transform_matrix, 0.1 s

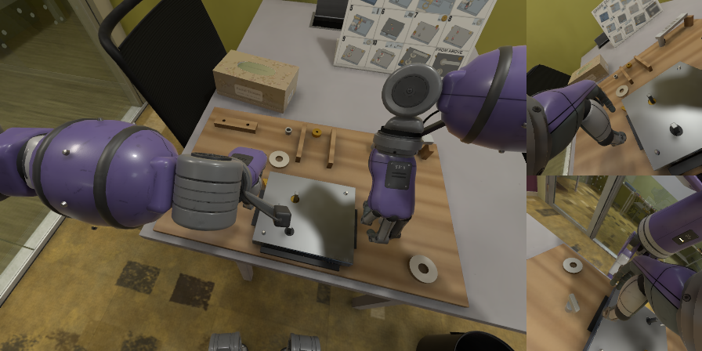R 337 -207 838, -1 0 -100, -99 12 1, 46, tips 15 16 125, 24 77 125, 6 77 125, -10 40 66. L 392 19 839, 3 -1 -100, -97 22 -3, 29, tips 15 -16 124, 15 -77 125, 7 -44 74, -10 -40 66. Base. Head 0 58. Camera 171 0 1246, 53 0 -85, 0 -100 0
right matrix: -0.124 -0.992 -0.005 0.337 -0.992 0.124 0.000 -0.207 0.001 0.005 -1.000 0.838; gripper: 0.046; thumb: 0.015 0.016 0.125; index: 0.024 0.077 0.125; middle: 0.006 0.077 0.125; ring: -0.010 0.040 0.066
left matrix: -0.224 -0.974 0.030 0.392 -0.975 0.224 -0.006 0.019 0.000 -0.031 -1.000 0.839; gripper: 0.029; thumb: 0.015 -0.016 0.124; index: 0.015 -0.077 0.125; middle: 0.007 -0.044 0.074; ring: -0.010 -0.040 0.066
base: 0.000 0.000 0.000
head: 0.002 1.011

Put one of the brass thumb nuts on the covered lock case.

right matrix: -0.124 -0.992 -0.006 0.337 -0.992 0.124 0.000 -0.207 0.001 0.006 -1.000 0.837; ring: -0.010 0.041 0.065
left matrix: -0.224 -0.974 0.029 0.392 -0.975 0.224 -0.007 0.019 0.000 -0.030 -1.000 0.838; ring: -0.010 -0.040 0.065
base: -0.001 0.000 -0.012
